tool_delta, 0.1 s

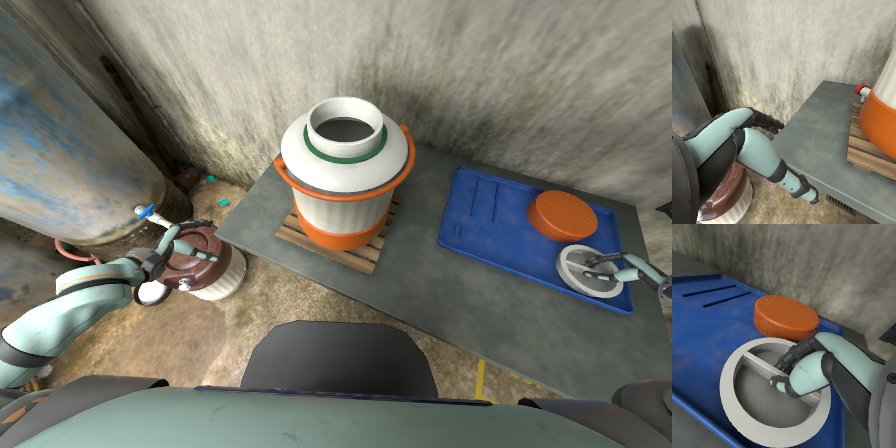R 616 536 178, -44 88 17, 35 0 94, 3, tips 13 31 104, 18 46 104, 3 46 105. L -289 461 226, 63 72 30, 43 0 -90, 81, tips 13 11 103, 18 -88 104, 3 -90 105. Base. Camera 1340, -1 87 50, 100 1 0

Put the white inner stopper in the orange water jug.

R500500500500500500497t501513495i500493497m500495498 L500500500t500499499i500498500m500500500
